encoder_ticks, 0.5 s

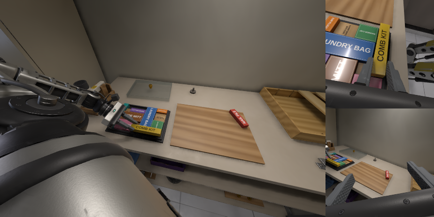R joints -4 27 62 137 -60 90 -51, 283 -287 330, 60 80 -7, 74 -52 43, 110. L joints 51 112 -101 114 -13 42 -125, 241 369 58, 39 -69 -61, -87 -49 0, 28. Torso joints 376. Base. Head 42 44. Camera 101 55 473, 54 48 -69, 67 -74 0
2002,2358,2758,3601,1360,3071,1468,110,2628,3325,893,3347,1898,2526,622,28,376,0,0,2048,2525,2548

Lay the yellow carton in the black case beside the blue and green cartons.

2002,2358,2758,3601,1361,3072,1468,110,2638,3295,861,3321,1916,2517,590,26,376,0,0,2048,2524,2548
